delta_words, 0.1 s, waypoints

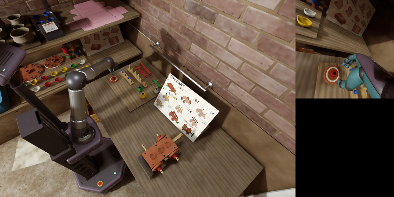R -310 953 972, 0 100 0, -9 0 100, 47, tips 15 16 124, 24 78 126, 6 78 125, -10 40 66, -21 39 59. Base. Camera 1865, 0 81 59, 100 1 0

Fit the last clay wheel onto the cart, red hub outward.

R left 4 down 23 away 3 tipaway 0t500499500i500500500m500501500r500500500l500500499 B500500500
